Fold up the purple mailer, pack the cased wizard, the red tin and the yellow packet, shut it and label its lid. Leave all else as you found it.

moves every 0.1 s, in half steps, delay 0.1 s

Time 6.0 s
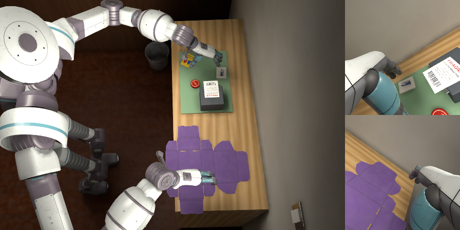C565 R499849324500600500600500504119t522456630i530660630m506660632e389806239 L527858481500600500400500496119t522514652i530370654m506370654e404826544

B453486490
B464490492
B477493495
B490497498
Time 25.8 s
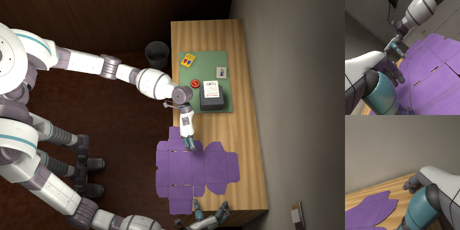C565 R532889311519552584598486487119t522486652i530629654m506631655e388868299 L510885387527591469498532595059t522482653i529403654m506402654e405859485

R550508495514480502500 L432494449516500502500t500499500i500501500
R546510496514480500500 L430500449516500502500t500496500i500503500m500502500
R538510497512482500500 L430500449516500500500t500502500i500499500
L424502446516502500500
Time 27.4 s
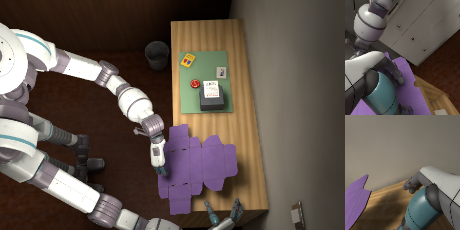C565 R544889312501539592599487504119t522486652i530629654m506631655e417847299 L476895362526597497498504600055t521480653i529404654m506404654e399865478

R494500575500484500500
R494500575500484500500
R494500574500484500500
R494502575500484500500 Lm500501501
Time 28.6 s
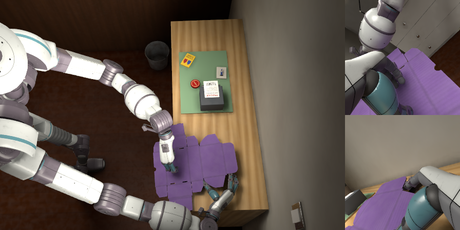C565 R541889340482539590596487525119t521486652i530629654m506631655e421848310 L490886364531595496499505600055t521480653i529404654m506405655e407860477

L543514504499500496500
L518530502
L506534501
Rt502499500 L500540502
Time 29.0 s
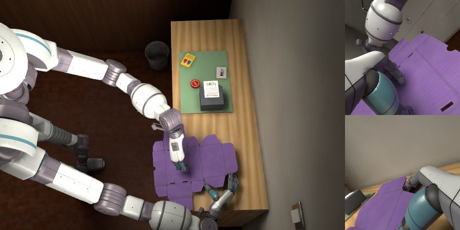C565 R541890340482539590596487525119t520487652i530629654m506631655e421848310 L501887365533594495498505600055t522480653i529404654m506405654e411857474

Rt504499500 L500544502
Rt506499500 L500542502500500500500i501500501
Rt507498500 Lt502499501
Rt508498500
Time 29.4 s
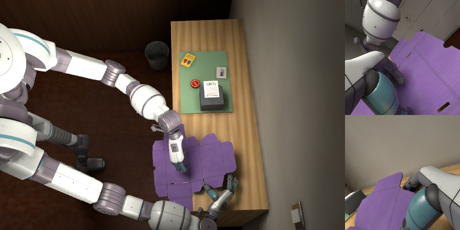C565 R540889340483539590596486525119t517488652i530629654m506631655e422847311 L500889365535594496498505600056t519481652i529405654m506405654e410858474

Rt508497500 Lt503498501
Rt508498500 Lt504498501i502499500
R499498504t508498500 L503540504499500496500i503499500
R488494514503502504500 L501540504499498490500t505498501
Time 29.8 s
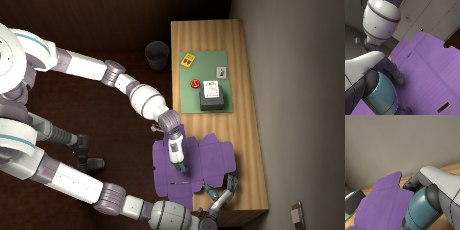C565 R540889340482539590596486525119t520486652i530629654m506631655e422847310 L500889365535594496497505600055t519481653i529405655m506405654e410858474

R479490521 L499542504498496484500
R475488524503502504500t508498500 L499542504498494482500t506497501
R476486515505506503500 L501542504499494480500i502498501
R478486503508512503500 L501542504500494482500
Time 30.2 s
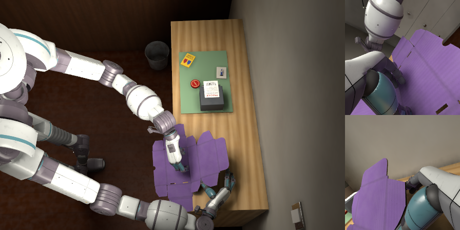C565 R536887343482538591596486525119t522487652i530629654m506631655e415854311 L500889364545589497495506600055t518481653i530405654m506405654e405861476

R477482493508514503500t506496499 L503540504500494486500t508497501
R473480494505512503500t506495499 L505540503t509497501
R471482494503510504500e442536490 Lt510497500i501499501
R469488494500508502500t504494498e446532489 Lt511497500
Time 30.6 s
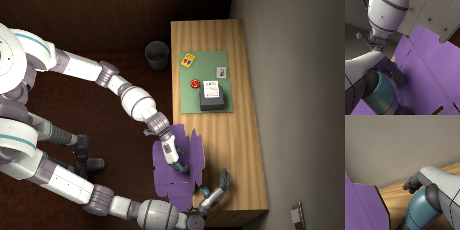C565 R531883343489535593598486517119t523489653i530629654m506631655e404863312 L499889365554584497492509599055t517480654i531404654m506405654e400865477

R469496494t503493498 Lt512497500i500499502
R467502494496502503500t501493498
R467506496494500503500t501492497 Lt514496500
R467510498494500501500t501489497 Li502497501m498499501
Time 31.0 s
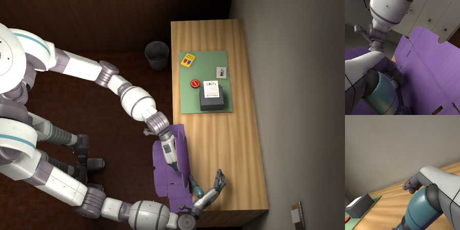C565 R525881342493536593598486513118t524491653i530629654m506631655e395868310 L499889364554584496493509599055t517481653i529405655m507405654e400864477

R474514500t502484495 Lt516496500
R484514502498500502500t502480494 Lm497498501
Rt501474492 Lt517496500
Rt500469490 Lt518495500i504496500m497497501
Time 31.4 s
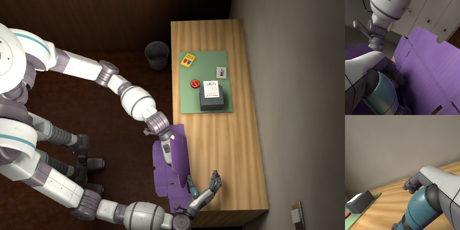C565 R520881341493539592598486513107t523502656i530629654m506631655e390870309 L499889364555584496495509599055t517481653i528405655m508406654e400864478

R509510505502500502500t501466489 Lm496497501
R529506506506500503500t501464487 Lt519495499
R547508508508498503500t502465487 Lt520496500
R555516506506496503500t501469487 Lt520496500i504497501m495497502
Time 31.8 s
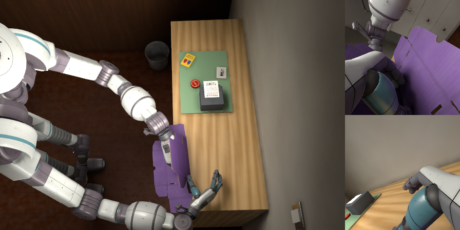C565 R523881342493538592598486513116t523493654i530629654m506631655e393869309 L499889365555583496495508600055t518480653i529404655m508405654e400864478

R553524507502492502500 Lt520496500i504498501m495498502
R549534507496486501500t497485492 Lt520496500m495498502
R538536495494492501500t494492495 Lt520496500
R522530473496504501500t494497498 Lt520496500
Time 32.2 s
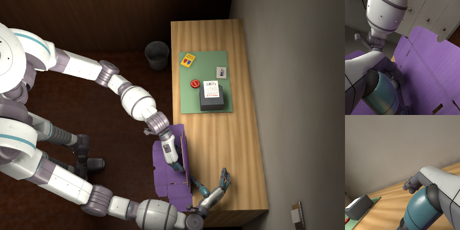C565 R533883344488535593597487518119t527471646i530629654m506631655e406861311 L499889365555583496494508600055t520479653i531404655m505404655e401864478

R505526451498516500500t495501500 Lm498498500
R500518441500520500500t499503502 Li501499500
R500516439500522500500t499506503 Lm502501499
R502516441500522500500t500509504 Li500499500m504502499
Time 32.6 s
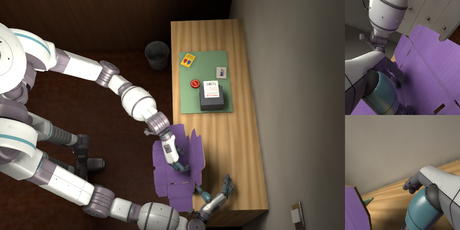C565 R535887336494536593599487511119t520473646i530629654m506631655e406861309 L500889365555584497493508599056t522479653i532403655m502402656e401864477

R502514455500518500500t500510504 Lt518497500i499500500
Rt500509503
Rt501505502 Li500501501
R506506501
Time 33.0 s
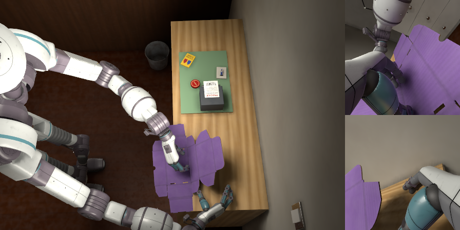C565 R535889327506536593599486499119t520484651i530629654m506631655e400864308 L500889365555584499493506600056t522479653i531402654m506404655e401864477

Li500502501
Li500502500
hold
R502502498
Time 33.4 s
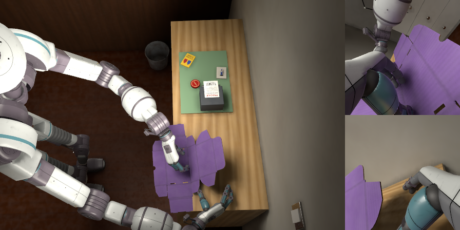C565 R535889328506536593599486499119t521486652i530629654m506631655e401864308 L500889365555584499493507600055t522479653i530403655m506404655e401864477

R489490493496500503500
R474480489493500505500 Lt518498500
R465474497495502507500 Li500503500
R463478507499502508500t501499500
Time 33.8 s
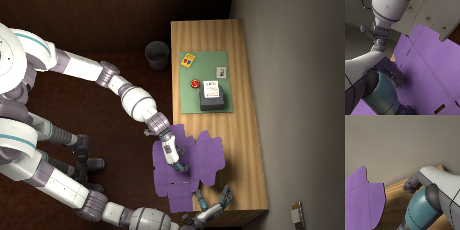C565 R532886327505538592599488499119t520487652i530629654m506631655e397866306 L500889365555584499492506600055t522479653i530403655m506404655e401864476

R467484523503502508500
R476488534505502507500t503498500
R488496544507502505500 Lt517498500
R501500548506500503500 Li500503500
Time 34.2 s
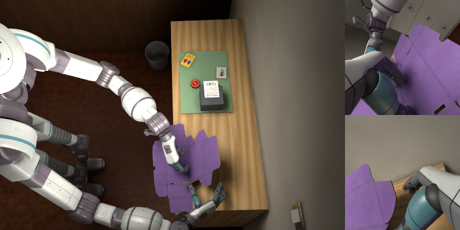C565 R525882330505539592600492498119t520487652i530629654m506631655e387871306 L500889365555584499492506600055t522480653i530404655m506404655e401864476

R513510549t502499500 Li500503500
R521518548t502499500 Lt516498500i500503499
R528528541500498500500 Li501503499
R531530534500496500500
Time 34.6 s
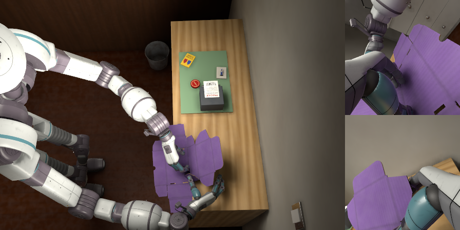C565 R526882340505536593600493498119t522485652i530629654m506631655e387872311 L500889365555584499492506600055t522479653i529404655m506404655e401864476

R523520519t500501500
R511512507 Lt515499500
Rt499501501 Li501503500
R501502496
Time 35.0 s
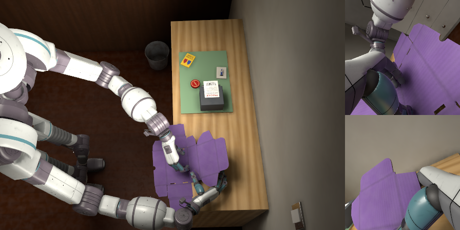C565 R529885345503536593600493500119t523485651i530629654m506631655e391871313 L500889365555584500492505599055t522479653i530404654m506404655e401864476

R491494481500502500500t498502501 Lt514499501
R479486465500504500500
R475482453500504500500 Li501503501
R483488448t498502500
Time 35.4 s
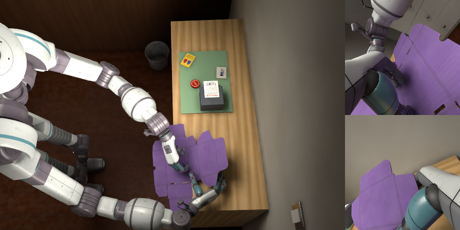C565 R527883341504536593600493498119t522486652i530629654m506631655e388872311 L500889365555584500491506599054t522479653i530404654m506404655e401864476

R501498435t499500500 Lt513499501
R506510425 Lt513499500
R476516427t501499500
R435520438500500500500
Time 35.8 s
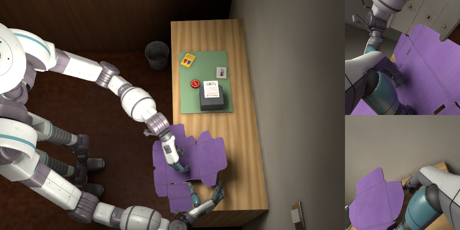C565 R524881329505536593600493497119t521487652i530629654m506631655e387871305 L500889365555584499492506599054t521479654i530405655m506404655e401864476

R408520450502500498500 Lt512499501
R403518459503500495500 Li502501500
R401520469505500493500
R397524482507498491500 Lt512499500
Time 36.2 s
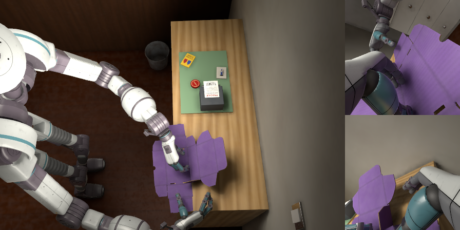C565 R508884318506535593600491497119t522486652i530629654m506631655e372875300 L500889365555584499492506599054t521479653i529405655m506404655e401864476

R393524488509498489500
R394522490510498486500 Lt511500500
R394524490510498486500 Li502501499
R396524492510496486500
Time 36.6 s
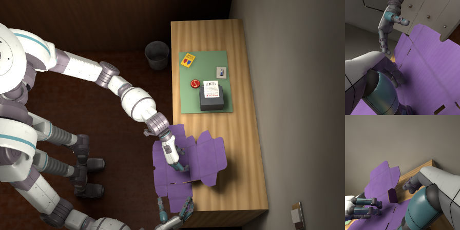C565 R486887314509531595598483496119t522486652i530629654m506631655e352880303 L500889365555584499491507599054t521479653i530405655m506404655e401864476

R396524490511496488500
R400530492510496486500 Lt511500501
R415548496512498484500 Li501501501
R434566501514498482500e458502516 Lt510500501
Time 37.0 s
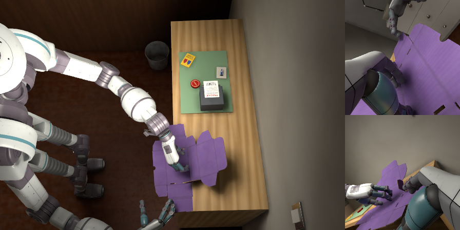C565 R464891312511524596596474496119t522486652i530629654m506631655e334883309 L500889365555584500491506599055t521479653i530404654m506404655e401864476

R456588506514496482500e487502510
R472594514514496482500e504502501
R484576545510498486500e502504512
R492548562507498491500e487500510
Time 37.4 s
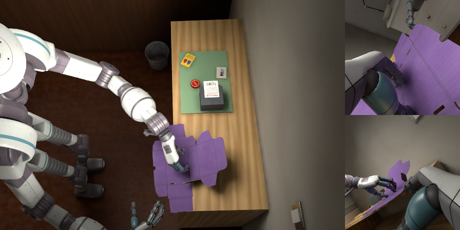C565 R453905314512514598592461494119t522486652i530629654m506631655e329884312 L500889365555584499491507599054t521479653i530405654m506404655e401865476

R499522549e487500506
Re492500499
Lt510501501
Li502500501
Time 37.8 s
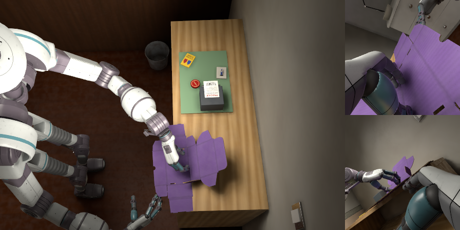C565 R451911322512510599590457493119t522486652i530629654m506631655e327884314 L500889365555584499491507599054t521479653i530405655m506404655e401865476

hold
hold
Li502499500
R508506499 Li502499500
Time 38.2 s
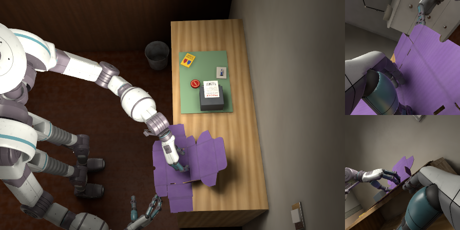C565 R451910322512510599590458493119t522486652i530629654m506631655e328884313 L500889365555584499491507599054t521479653i530405655m506404655e401865476

R508508499 Li502498500
Lt509501500
hold
hold
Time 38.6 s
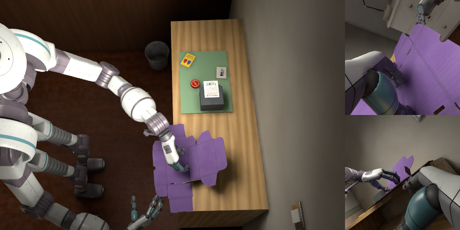C565 R451911322512510599590458494119t522486652i530629654m506631655e328884313 L500889365555584499491507599054t521479653i530405655m506404655e401865476

R505504505
R502504542e478496499
R501502579e462494499 Lt509501501
R501498581498500502500e462496505 Lt509501501i502498500
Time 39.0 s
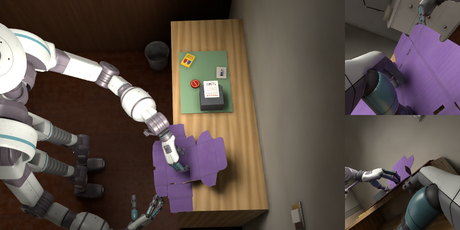C565 R452911325512510599590458494119t522486652i530629654m506631655e327884313 L500889365555584499491507599055t520480653i530405655m506404655e400865476

R503490554496502503500e473500510
R501478524495504505500 Lt509502501
R497466506491504509500
R498460498489504512500
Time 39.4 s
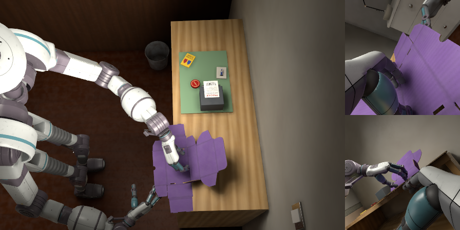C565 R451908337513513598591459494119t522486652i530629654m506631655e320883314 L500889365555584499491507599054t520479653i530404654m506404655e400865476

R502456500490504514500 Li502498501
R506458501492506515500i501502499
R508456503492508515500i502503499
R513458504495508519500i503505499
